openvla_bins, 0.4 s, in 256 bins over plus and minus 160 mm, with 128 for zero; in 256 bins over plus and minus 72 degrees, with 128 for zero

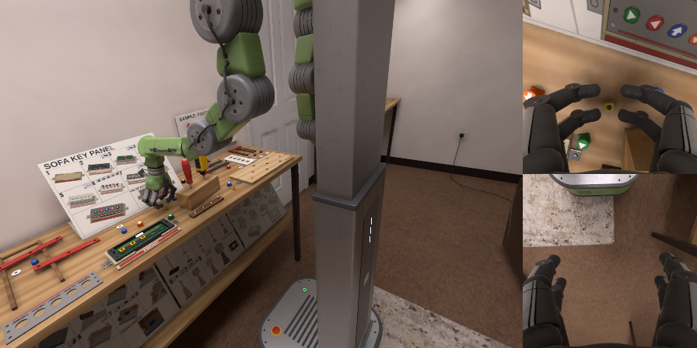R 436 108 1180, 10 90 42, -77 -20 60, 126, tips 18 -74 147, 18 74 147, -18 74 147, -18 -74 147. L -409 122 963, -8 86 50, 40 -43 81, 22, tips 18 19 131, 18 -19 130, -18 -19 131, -18 19 130. Base. Camera 1330, -9 -90 -43

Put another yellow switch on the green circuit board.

128 128 128 128 128 128 255 128 128 128 128 128 128 128 128 128 128 128 128 130 141 133 128 128 128 45 128 128 128 128 128 128 128 128 128 128 128 128 128 128 128
